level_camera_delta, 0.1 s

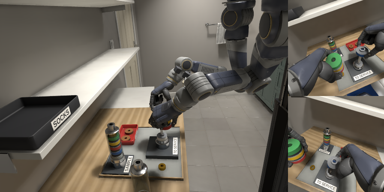R 29 411 766, -7 91 -42, -99 0 15, 28, tips 20 15 124, 14 71 125, 6 45 63, -10 43 55, -22 42 50. L 40 400 632, 5 93 37, 99 0 -14, 41, tips 15 -18 124, 24 -73 125, 6 -74 125, -10 -43 56, -22 -42 51. Base. Camera 632, -4 40 92, 99 10 0

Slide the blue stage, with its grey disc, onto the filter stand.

R499504502500500500485t500531492i505471490m500500500r500500500l501499501 L500500500500500500485t501475494i499509498m500514495r500500500l501501501 B500500500
